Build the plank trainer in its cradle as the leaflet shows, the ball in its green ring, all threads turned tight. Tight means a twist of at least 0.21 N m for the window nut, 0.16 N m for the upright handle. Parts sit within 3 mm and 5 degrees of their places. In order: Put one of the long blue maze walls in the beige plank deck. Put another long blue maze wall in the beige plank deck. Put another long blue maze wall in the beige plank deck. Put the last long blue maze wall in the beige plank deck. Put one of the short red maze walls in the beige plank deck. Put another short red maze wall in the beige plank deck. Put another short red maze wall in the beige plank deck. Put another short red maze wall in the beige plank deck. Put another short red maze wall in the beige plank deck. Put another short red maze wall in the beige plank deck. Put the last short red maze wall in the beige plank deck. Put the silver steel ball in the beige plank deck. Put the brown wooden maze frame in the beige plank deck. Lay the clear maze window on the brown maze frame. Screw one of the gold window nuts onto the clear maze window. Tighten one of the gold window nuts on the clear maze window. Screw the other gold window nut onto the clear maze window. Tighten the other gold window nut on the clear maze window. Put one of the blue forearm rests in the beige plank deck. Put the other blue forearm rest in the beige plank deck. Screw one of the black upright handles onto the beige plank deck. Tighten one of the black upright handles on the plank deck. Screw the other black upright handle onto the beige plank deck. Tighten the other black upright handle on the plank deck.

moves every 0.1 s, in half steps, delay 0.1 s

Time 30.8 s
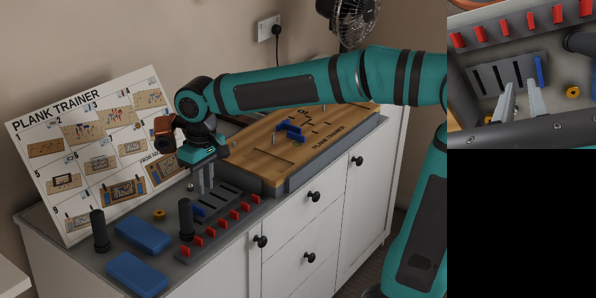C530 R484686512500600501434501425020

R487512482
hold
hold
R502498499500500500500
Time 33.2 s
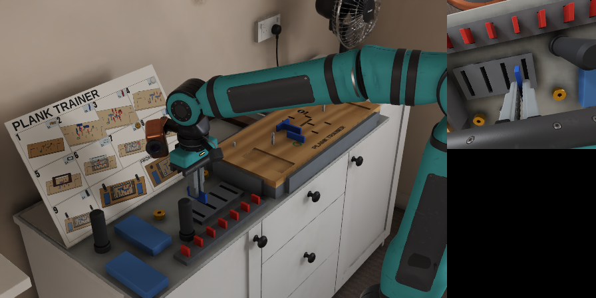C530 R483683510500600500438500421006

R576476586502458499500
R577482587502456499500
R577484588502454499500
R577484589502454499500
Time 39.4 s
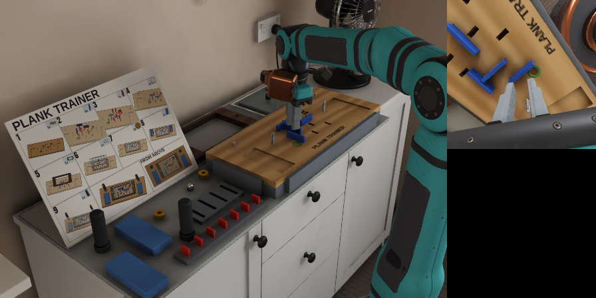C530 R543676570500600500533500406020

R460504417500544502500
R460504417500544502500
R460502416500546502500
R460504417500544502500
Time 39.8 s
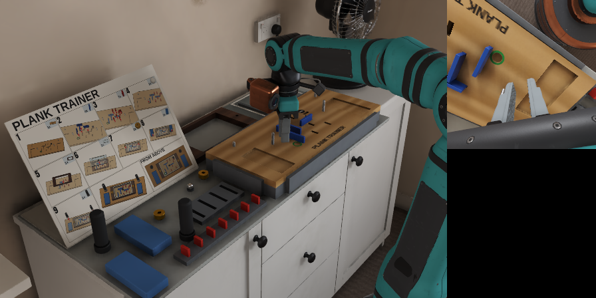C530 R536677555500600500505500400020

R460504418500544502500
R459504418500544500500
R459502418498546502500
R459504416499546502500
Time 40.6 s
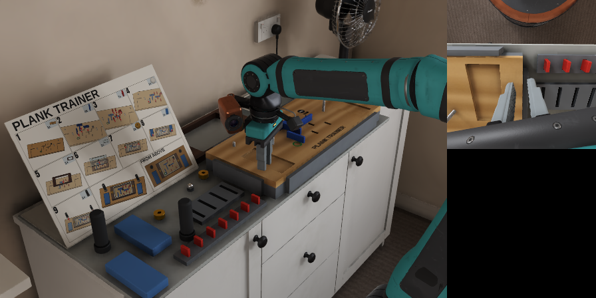C530 R520679524501600501447501415020

R475546447500528503500
R486554473
R497540490
R500520497
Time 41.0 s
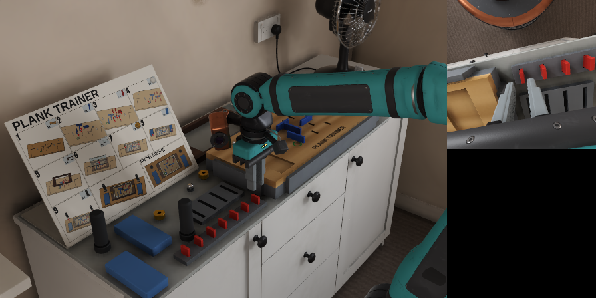C530 R516686516500600501435500424020

hold
hold
R500510500
R500520500
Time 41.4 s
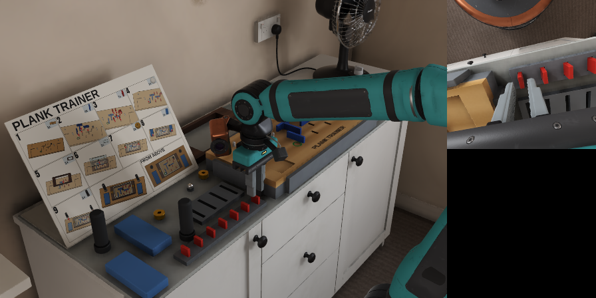C530 R516689516500600500435500424020

R502528499
R503526497
R502516499500502500500
hold
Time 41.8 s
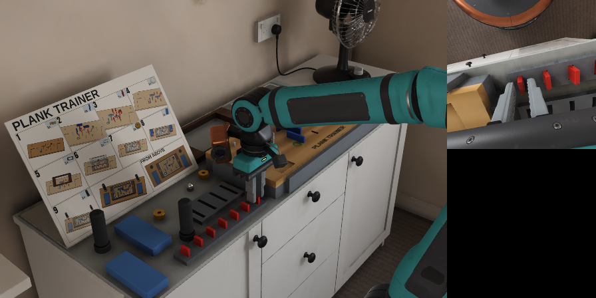C530 R516694516500600500435500424020

hold
R502498499500500500480
hold
hold
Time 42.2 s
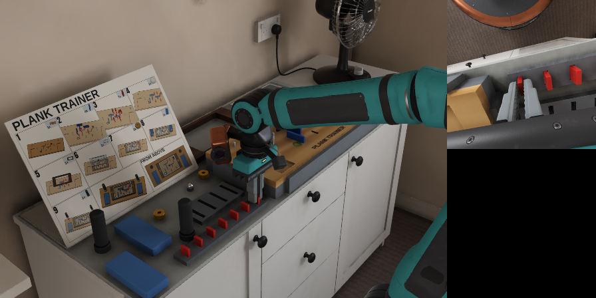C530 R516694516500600500434500425006

hold
R500494497
R501468499
R505438503
R520416528
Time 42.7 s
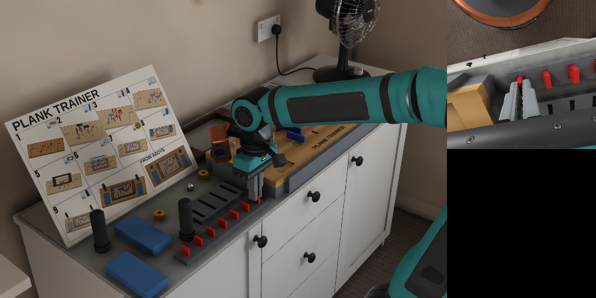C530 R516692516500600500434500425006

R539416554
R557438583
R568462600
R573482609
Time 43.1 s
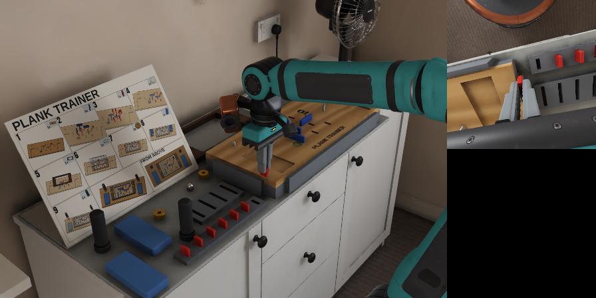C530 R525678529499600499434499425006

R576486612
R576486611
R576486611
R578488610
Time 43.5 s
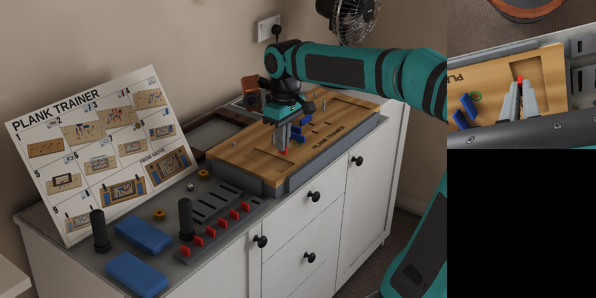C530 R538675549499600499434499425006

R578488610
R576486611
R576488612
R573500608
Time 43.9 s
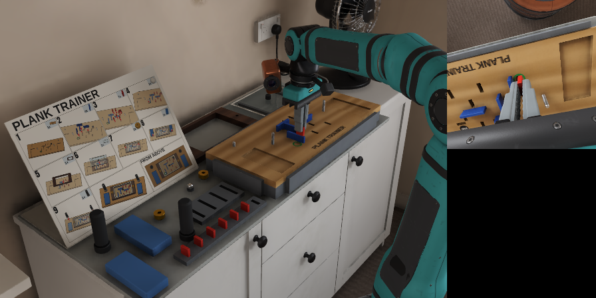C530 R550673566499600499434499425006

R568516599
R548538566
R526550533
R508540509
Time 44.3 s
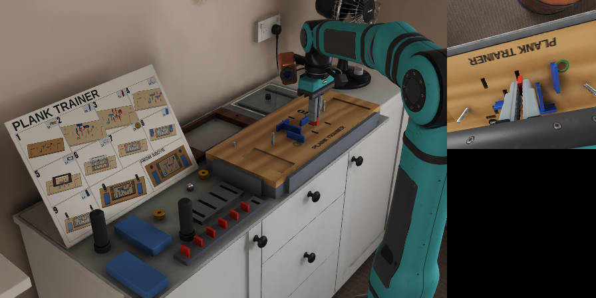C530 R561677582499600499434499425006

hold
R500504500
hold
hold
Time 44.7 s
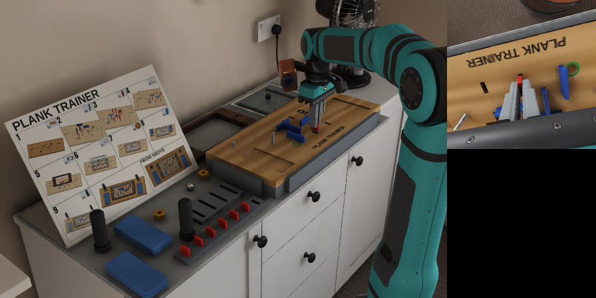C530 R561681583500600500434500425006

hold
R500502497
R499508498
R499512498
R499512498
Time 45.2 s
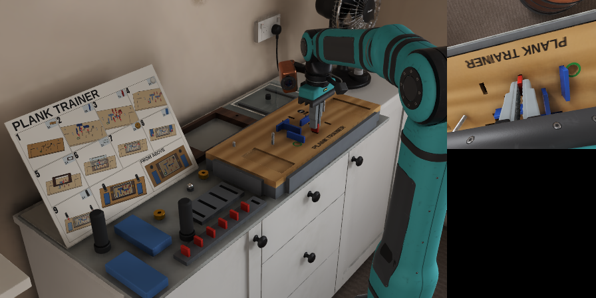C530 R561682583500600500434500425006

R500512497
R500510497
R501508499
hold
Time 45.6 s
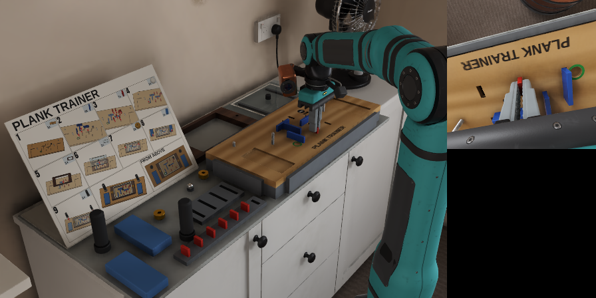C530 R561684583500600500434500425006

hold
R502498499
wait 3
R499498498500500500510
R499498498500500500509
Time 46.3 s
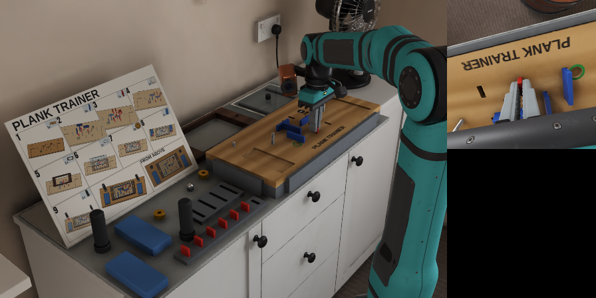C530 R561684583500600500434500425008

hold
hold
R500494497
R499472496
R494450490
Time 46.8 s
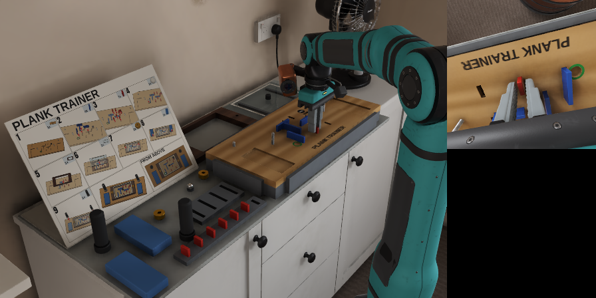C530 R561683583500600500434500425015

R475444463
R456456432
R440478409
R433496399
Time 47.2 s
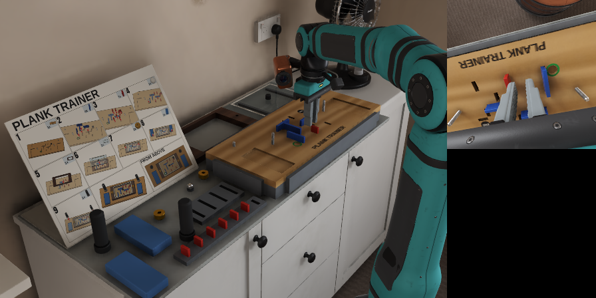C530 R556676575500600500434500425015

R431508398
R431510396499498501505
R430512396
R430514396
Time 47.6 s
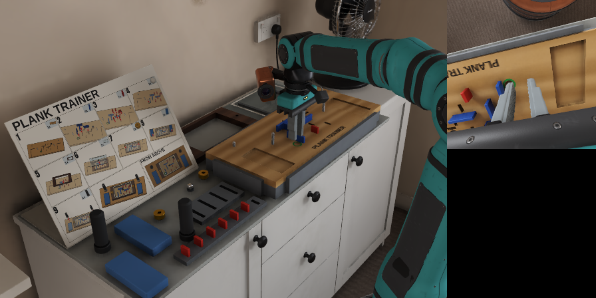C530 R543677557500600500435500424020

R430512396
R430512396
R430512396
R430512396
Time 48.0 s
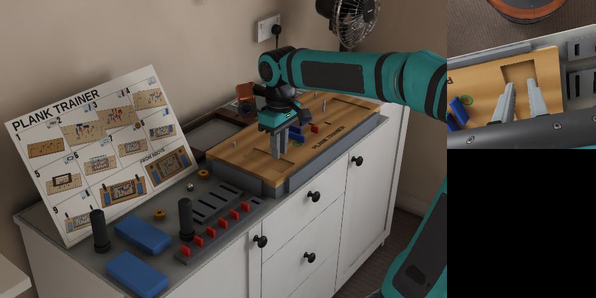C530 R531679539501600500435501424020

R430512396
R430512396
R429514397
R433518402
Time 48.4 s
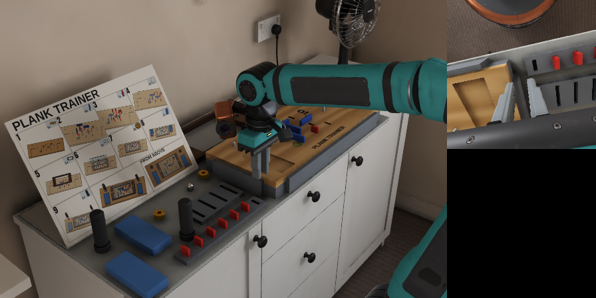C530 R518682520501600500435501424020

R452532428
R473542457
R490534482
R496518493
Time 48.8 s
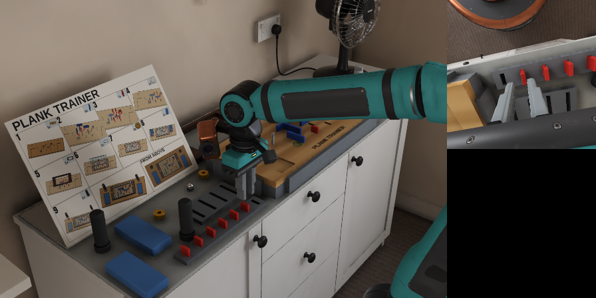C530 R510688509500600500435500424020

hold
hold
hold
R501510499
R501520499501502499500
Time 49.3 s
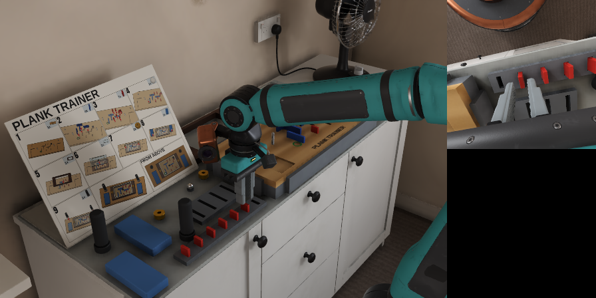C530 R509689508500600499435499424020

R500528497
R500526497
R500518497
hold
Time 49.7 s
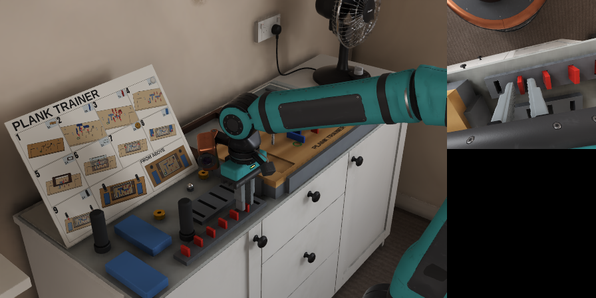C530 R509694508501600500434500425020

hold
R501498499501500501480
hold
hold
